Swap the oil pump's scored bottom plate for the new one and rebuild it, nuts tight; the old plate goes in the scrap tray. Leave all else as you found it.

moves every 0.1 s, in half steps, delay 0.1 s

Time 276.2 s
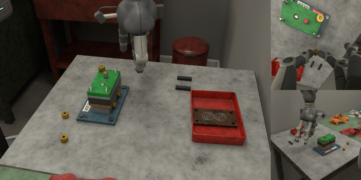C537 R502600422500600500478500598011t500481675i530595676m500515677r470597676e432466408

R460464488500404500500
R460474488498404502500
R460484488498404502500
R465490491500416502500
R472494492500432502500
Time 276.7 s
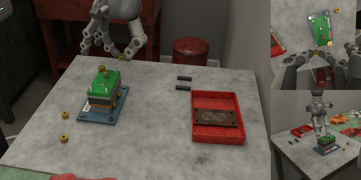C537 R490592419500600499407500536011t500481675i530595676m500515677r470596676e417459400

R483500496500458500500
R494502499500484500500
hold
hold
hold
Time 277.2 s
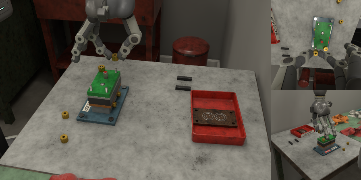C537 R488592418500600499401500517011t500481675i530595676m500515677r470596676e415459399

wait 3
R500504498
R500510498
R498512500
R498510500
R498510500
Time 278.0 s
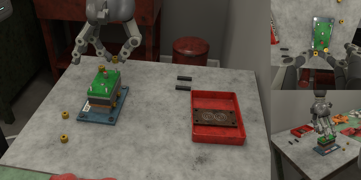C537 R488594418500600500402500517011t500481675i530595676m500515677r470596676e416460398

R500510500
R500510500
R500512500
R500512500
R500510500
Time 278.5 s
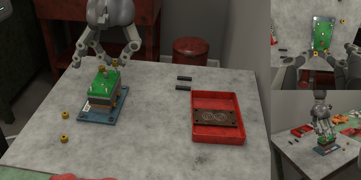C537 R488597418500600499401500517011t500481675i530595676m500515677r470596676e418461398

R500510500
R500510500
R500510500
R500510500
R500508498
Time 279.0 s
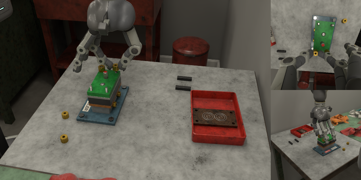C537 R488600418500600499401500517011t500481675i530595676m500515677r470596676e419463397

hold
hold
R498500500500546500500
R498500500500592500500
R500500500500606500500
